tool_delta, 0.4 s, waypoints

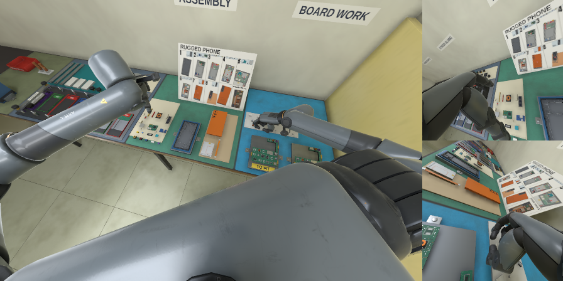R 270 639 417, 0 100 0, -74 0 67, 2, tips 17 33 107, 25 60 108, 6 44 74, -13 40 66. L -253 408 409, 0 100 0, 34 0 -94, 96, tips 17 13 122, 29 -106 123, 6 -107 125, -18 -107 121. Base. Camera 676, 0 88 48, 100 0 0

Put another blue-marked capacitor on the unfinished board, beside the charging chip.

R432540508500499491501t500501500i500499500m500500500r500500500 L500500500500500500500 B500500500
